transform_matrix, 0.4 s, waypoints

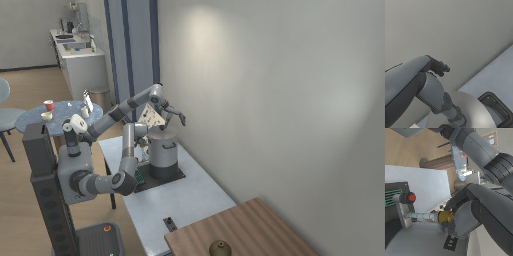R 432 18 272, 48 31 -82, -53 84 1, 21, tips 16 28 123, 25 66 124, 6 65 123, -13 40 62. L 631 -24 380, 0 0 -100, -100 0 0, 96, tips 17 13 122, 29 -106 123, 6 -107 125, -18 -107 121. Base. Camera 174 -1391 1115, 34 82 -46, 93 -38 2
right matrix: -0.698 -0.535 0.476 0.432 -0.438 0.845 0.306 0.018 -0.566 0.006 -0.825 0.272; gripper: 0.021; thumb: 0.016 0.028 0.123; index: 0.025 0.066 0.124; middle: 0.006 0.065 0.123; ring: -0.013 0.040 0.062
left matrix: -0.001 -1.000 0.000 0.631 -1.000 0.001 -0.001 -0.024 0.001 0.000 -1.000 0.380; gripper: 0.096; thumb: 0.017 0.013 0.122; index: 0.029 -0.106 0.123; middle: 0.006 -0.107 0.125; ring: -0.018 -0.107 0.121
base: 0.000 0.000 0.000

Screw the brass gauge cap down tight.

right matrix: -0.821 -0.063 0.567 0.431 -0.054 0.998 0.033 0.020 -0.568 -0.004 -0.823 0.272; gripper: 0.006; thumb: 0.018 0.042 0.119; index: 0.024 0.059 0.122; middle: 0.006 0.061 0.122; ring: -0.013 0.041 0.058
left matrix: -0.001 -1.000 0.000 0.631 -1.000 0.001 -0.002 -0.024 0.002 0.000 -1.000 0.380
